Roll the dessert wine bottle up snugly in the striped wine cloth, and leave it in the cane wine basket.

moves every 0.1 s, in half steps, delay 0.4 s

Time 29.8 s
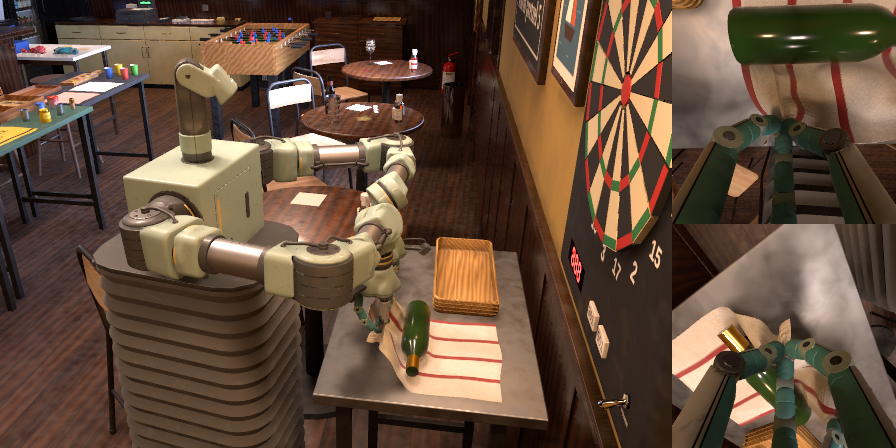C526 R524690524500600500469500595002t500492647i509504648m493505647e493622461 L531689559500600500532500405000t500505647i510494648m495496648e536629629

R567536483 L567534485
R555542486 L557542487
R547542489 L547544489
R541536489 L542540491
R539528490 L537532491
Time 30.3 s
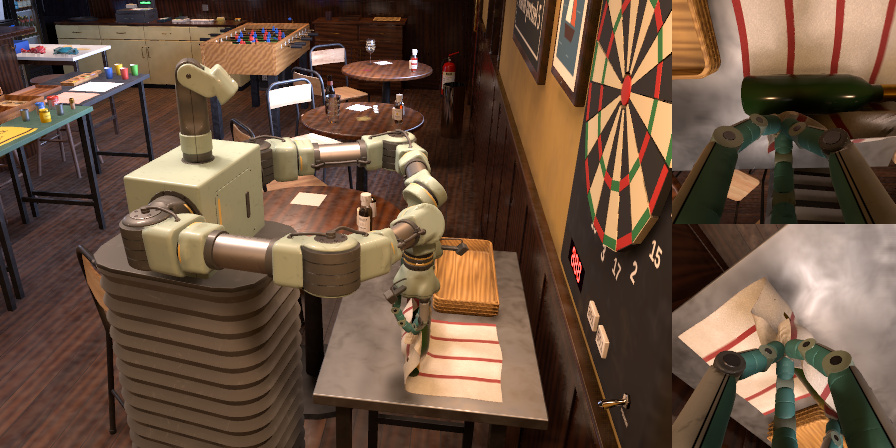C526 R542692520499600500469500595002t500492647i509504648m493505647e496623467 L549691556499600500532500405000t500505647i510494648m495496648e537628625

R536520492 L536522492
R531512491 L531514491
R519504494 L521506493
hold
hold
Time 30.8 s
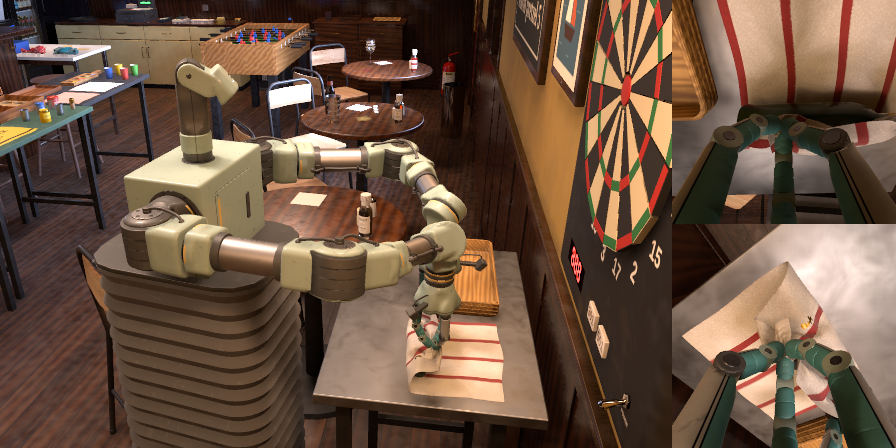C526 R552699518499600500469500595002t500492647i509504648m493505647e498628473 L559699554499600500531500405000t500505647i510494648m495496648e538633621

R497498499
hold
hold
R497494499t500511494i485492490m513491491 L497494499t500490494i484509490m514508490
R497486499t500491499i504503497m494502498 L497486499t500511500i503498498m494497498
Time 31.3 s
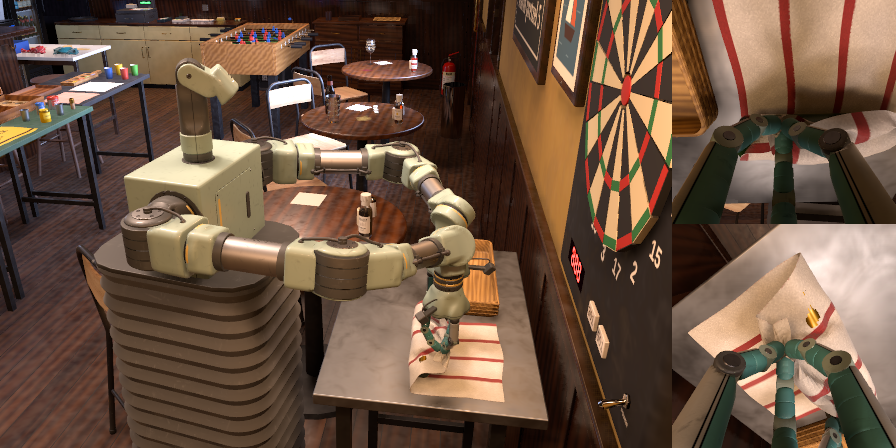C526 R555700517500600500469500595002t500492647i509504648m493505647e499629475 L562700553500600500531500405000t500505647i510494648m495496648e538633619

R497468499t500471500i525515500m473514500 L497466499t500533501i524486500m477487500
R494450496t500466500i532519500m466518500 L489450500t500537500i531482500m466480500
R484428478i529517501m470517501 L459448500501500497500i529483500m468481500
R471420456t500483499 L421460498500500496500t500516498i516491499m480489499
R451434425 L386482498
R438456402 L368502496500500494500
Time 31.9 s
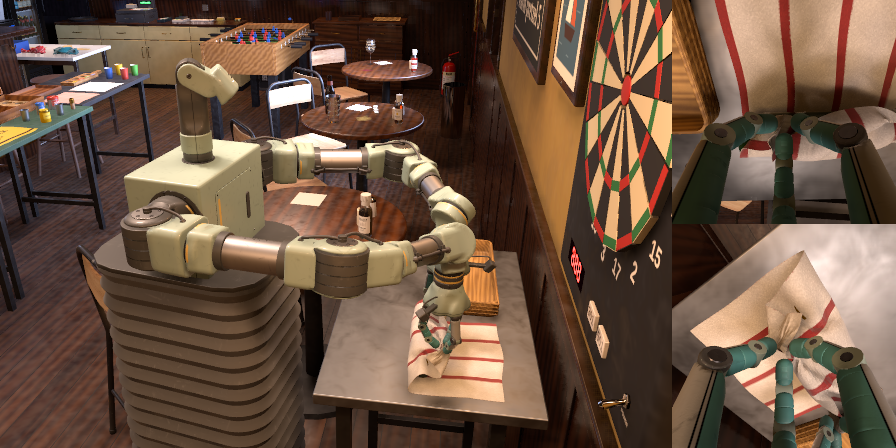C526 R555698517500600500469500595030t500476647i519511647m481511647e499628475 L562698553500600500532500405028t500525648i520489647m484491647e538632619

R428476385 L364520496m499499500e499536507
R427484381 L375530496498500496500e499542498
R427488383 L405548496499500498500
R431488392 L441562499499500498500
R443490411 L470578500
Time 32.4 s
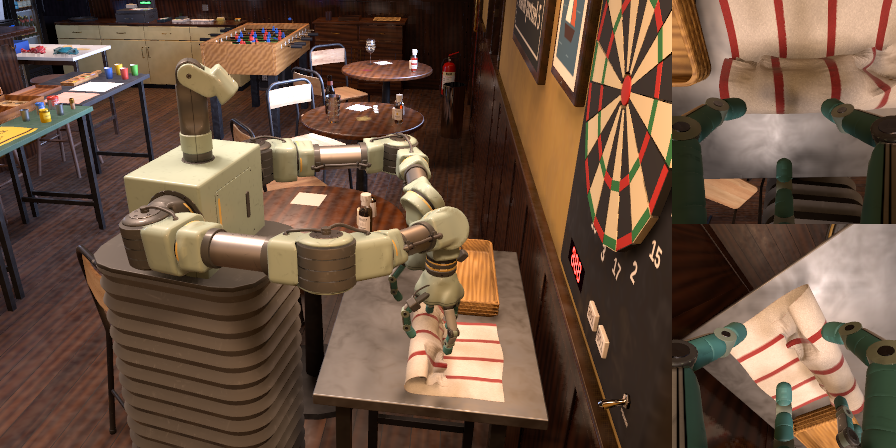C526 R548686505500600500469500595080t500452647i542524647m458524647e493619463 L544693553503600500532499405080t500548646i542476647m458476646e537629622

R457492433 L489580500
R473494461 L498576501
L501562502
L501540502
hold
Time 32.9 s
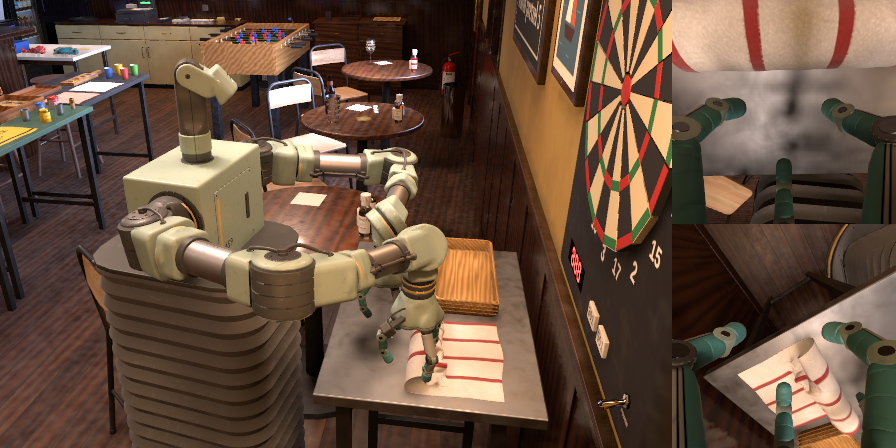C526 R534683481501600500469500595080t500452647i542524647m458524647e476616440 L529707552505600499532498405080t500548646i542476647m458476646e537641621

R498498501
hold
hold
L514498496
L528496495
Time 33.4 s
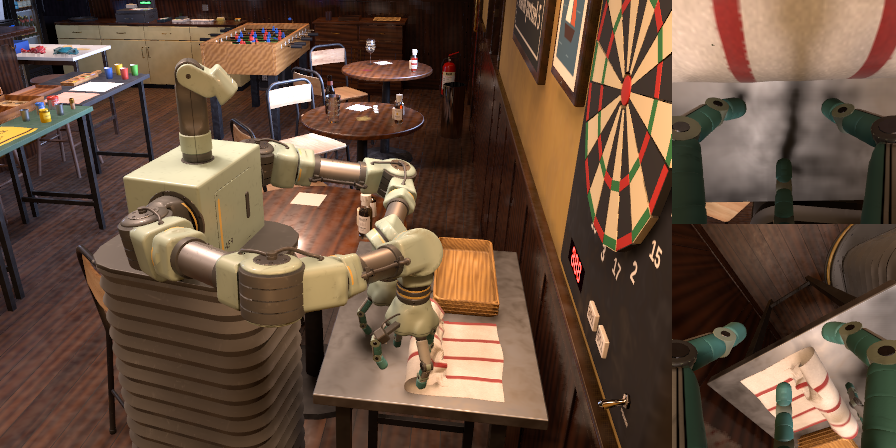C526 R532683479500600500469500595080t500452647i542524647m458524647e475616438 L529715552505600499532498405080t500548646i542476647m458476646e536646621

L542490491499500498500
L546482492
L548470491498500494500
L550460490500500494500
L552456489499500492500
L557454487499500492500
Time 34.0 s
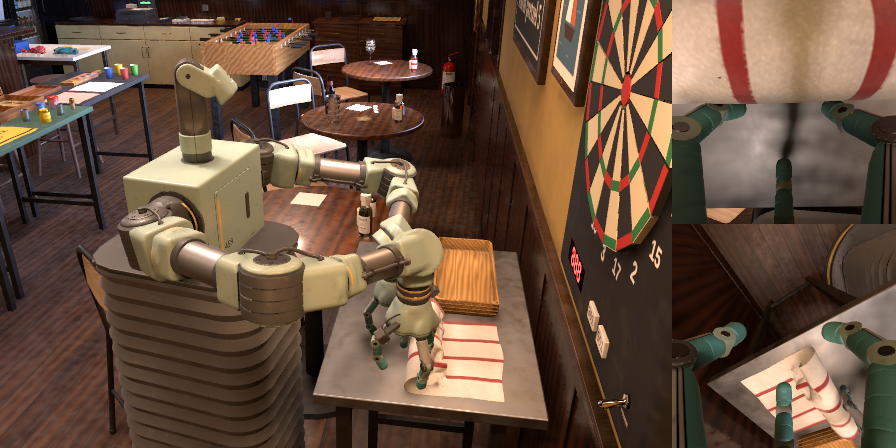C526 R532683479500600500469500595080t500452647i542524647m458524647e475616438 L534715551505600499532498405080t500548646i541476647m458476646e536645621

L567458485499500492500
L576462484499500492500
L583472485499500492500
L586478484499500492500
L588488483497500493500
